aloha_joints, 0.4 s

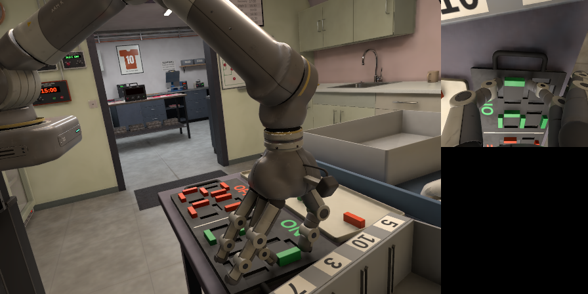R joints 16 57 -28 83 16 56 101, 573 -363 42, -3 -1 -100, -99 -16 3, 46, tips 0 -36 176, 30 117 164, 0 34 178, -30 111 168. Torso joints 841. Camera 398 -765 337, 19 95 -24, 97 -22 -11
[0.281, 0.997, -0.496, 1.454, 0.274, 0.985, 1.764, 0.31, 0.000, -0.036, 0.176, 0.030, 0.117, 0.164, 0.000, 0.034, 0.178, -0.030, 0.111, 0.168, 0.841]

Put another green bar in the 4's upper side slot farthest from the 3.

[0.272, 0.978, -0.511, 1.448, 0.250, 1.028, 1.769, 0.19, 0.000, -0.026, 0.175, 0.030, 0.123, 0.158, 0.000, 0.023, 0.177, -0.030, 0.121, 0.160, 0.841]
